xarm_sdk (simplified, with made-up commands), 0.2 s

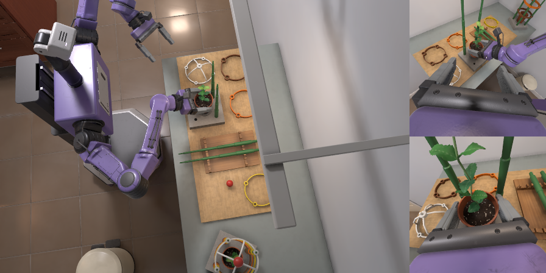R 557 -114 125, 87 15 -47, 17 -99 0, 80. L 413 42 309, 52 -62 -59, -76 -65 0, 94. Base. Camera 498 -697 1477, 2 30 -95, 99 -14 -2
right.set_servo_cartesian([556.8, -113.6, 125.1, -179.7, -62.1, 9.7])
right.set_gripper_position(724)
left.set_servo_cartesian([412.5, 41.8, 308.5, -179.9, -54.0, -49.9])
left.set_gripper_position(850)
base.move(0.0, 0.0, 0.0)

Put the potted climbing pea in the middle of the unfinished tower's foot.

right.set_servo_cartesian([557.7, -113.6, 121.1, -179.8, -62.0, 10.0])
right.set_gripper_position(695)
left.set_servo_cartesian([412.3, 42.1, 308.5, -179.9, -54.0, -49.9])
base.move(-0.1, 0.0, 0.0)
